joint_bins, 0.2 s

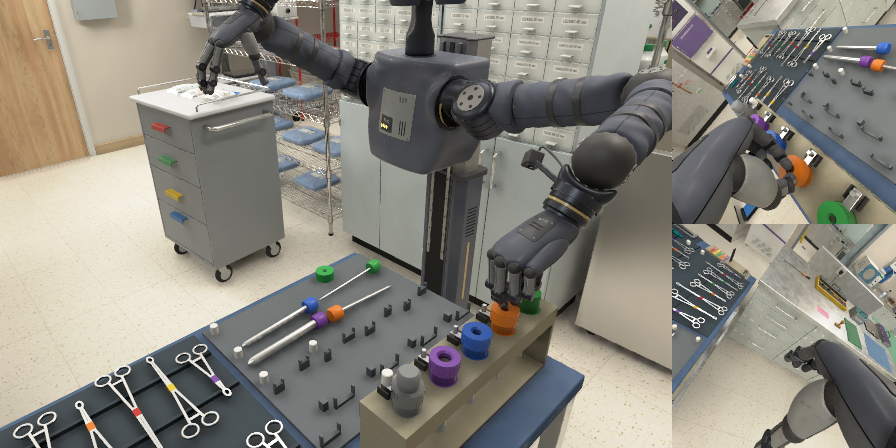R joints 120 14 -79 82 82 -98 67, 536 3 395, 0 0 -100, 100 0 0, 96, tips 15 -12 123, 21 106 124, 4 106 125, -13 107 122, -28 104 102. L joints 40 108 -46 90 123 -52 -33, 416 593 168, 1 1 -100, -98 22 0, 0, tips 14 -35 123, 17 -54 123, 7 -44 70, -10 -40 62, -21 -40 56. Torso joints 655. Base. Camera 925 926 590, -49 -74 -46, -82 56 -3

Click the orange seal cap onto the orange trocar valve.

128 130 129 131 128 127 129 255 128 128 128 128 128 128 128 128 128 128 128 128 128 128 128 128 130 136 128 127 120 132 0 127 131 128 127 125 128 128 128 130 128 128 130 128 128 129 128 128 128 128
